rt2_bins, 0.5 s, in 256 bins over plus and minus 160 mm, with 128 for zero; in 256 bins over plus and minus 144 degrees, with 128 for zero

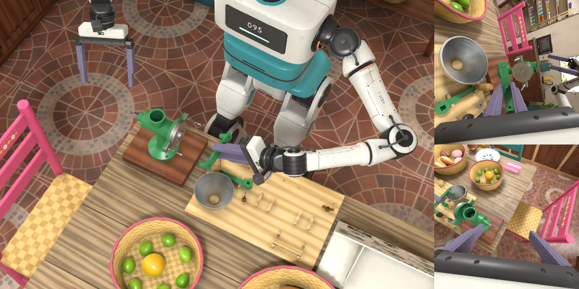R 477 -293 279, 43 25 -87, 44 -90 -5, 128. L 444 71 163, 8 -87 -49, -4 -49 87, 22. Base. Camera 1127 525 1664, -41 -27 -87, -55 84 -1

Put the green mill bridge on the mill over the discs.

0 128 128 128 128 128 128 0 132 116 133 125 131 130 255 128 128 128
